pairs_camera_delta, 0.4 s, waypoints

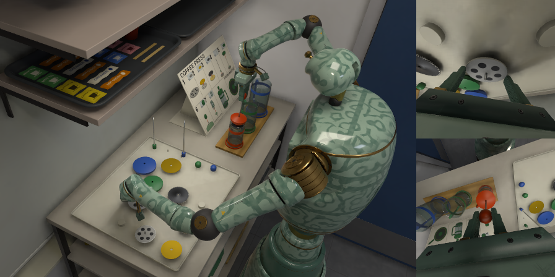R 144 -174 1540, -6 75 66, -50 55 -67, 25. L -262 229 1426, -8 32 94, -100 -2 -8, 85. Base. Camera 1165, 6 -75 -66

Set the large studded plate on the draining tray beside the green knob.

R: position x=-9 y=+32 z=+33 rotation rx=-1.2 ry=+1.2 rz=-1.5 grip=-10 | L: position x=+0 y=+1 z=+0 grip=-3 | base forward=+0 left=+0 turn_left=+0.0
